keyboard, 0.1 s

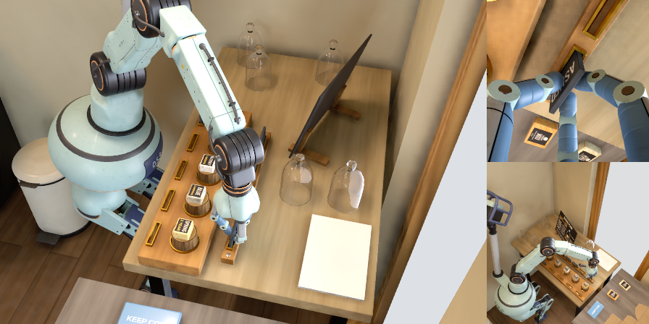R -14 959 709, -3 100 1, 97 3 -23, 11, tips 0 -13 146, 11 7 146, -12 7 146. Base. Camera 1013, 0 72 69, 100 0 0

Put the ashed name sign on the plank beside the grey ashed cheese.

> r1 x11 thumb 0 2 -1 index -3 -2 -1 middle 3 -1 -1
